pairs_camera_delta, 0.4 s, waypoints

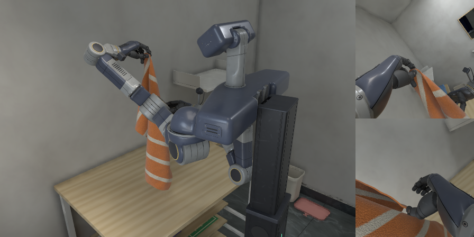R -63 -47 1447, -98 20 -5, -12 -39 91, 45, tips 15 17 124, 21 77 125, 4 77 125, -12 78 121, -27 80 109. L -141 -248 1268, 51 42 75, -46 87 -18, 0, tips 20 -68 115, 20 -78 125, 5 -37 119, -13 -58 121, -28 -60 110. Base. Camera 1735, -3 -92 -39

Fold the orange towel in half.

R: position x=-19 y=+3 z=+0 rotation rx=+0.0 ry=-0.1 rz=-0.1 grip=+1 thumb thumb_x=+0 thumb_y=+0 thumb_z=+0 index index_x=+0 index_y=+0 index_z=+0 middle middle_x=+0 middle_y=+0 middle_z=+0 ring ring_x=+0 ring_y=+0 ring_z=+0 little little_x=+0 little_y=+0 little_z=+0 | L: position x=+0 y=+0 z=+0 rotation rx=-0.1 ry=-0.5 rz=-0.5 thumb thumb_x=+0 thumb_y=-13 thumb_z=-10 index index_x=+0 index_y=+17 index_z=-3 middle middle_x=+0 middle_y=+0 middle_z=+0 ring ring_x=+0 ring_y=-1 ring_z=+0 little little_x=+0 little_y=-1 little_z=+0 | base forward=+0 left=+1 turn_left=+0.0
